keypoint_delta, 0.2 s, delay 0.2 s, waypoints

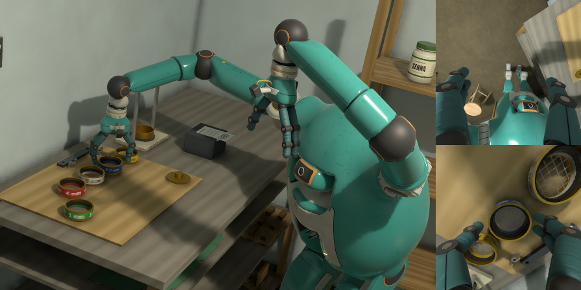R -191 924 1976, 0 100 1, -94 0 -35, 86, tips 0 -52 146, 12 50 147, -12 50 147. L 208 570 1443, 0 100 0, -54 0 84, 126, tips 0 75 145, 12 -74 147, -12 -74 147. Base. Camera 1774, 6 39 92, 99 -15 0

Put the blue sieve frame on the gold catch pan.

R500513500504500502496500499t500501500i500500500m500500500 L500500501499501499499501499 B501500500
